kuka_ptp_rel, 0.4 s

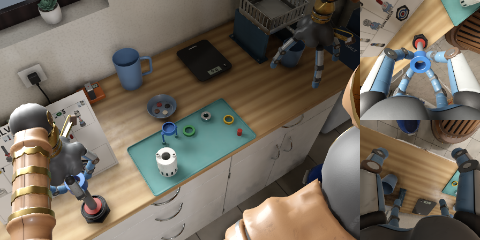R joints 99 61 -115 125 52 -89 -17, 424 -421 217, 0 0 -100, 64 77 0, 195, tips 0 -110 179, 109 0 179, 0 109 179, -109 0 179. L joints 69 61 -95 98 60 -89 109, 636 410 234, 0 0 -100, -20 -98 0, 50, tips 0 36 178, 35 1 178, 0 -33 178, -35 0 178. Torso joints 669. Camera 131 458 1050, 43 -39 -81, -72 -69 -5

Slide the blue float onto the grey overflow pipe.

L: PTP_REL {A1 -0.02, A2 -0.37, A3 -0.22, A4 -0.44, A5 -0.39, A6 0.35, A7 -0.24}
L: GRIP(35.4)
